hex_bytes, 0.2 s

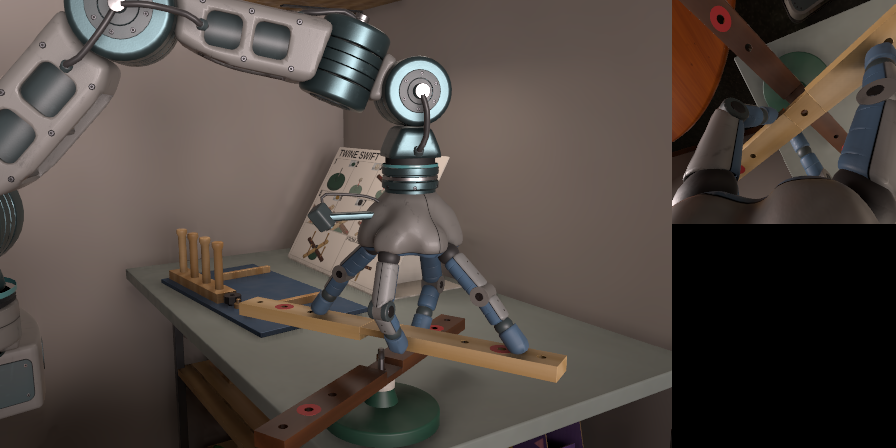R 79 242 672, 0 100 0, 56 0 83, 29, tips 0 -24 155, 120 0 141, 0 24 156, -121 0 141. Camera 353, 0 17 98, 100 1 0

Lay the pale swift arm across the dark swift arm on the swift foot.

7FE7FF8157F481580EE9F800800800800800800800800800800800800
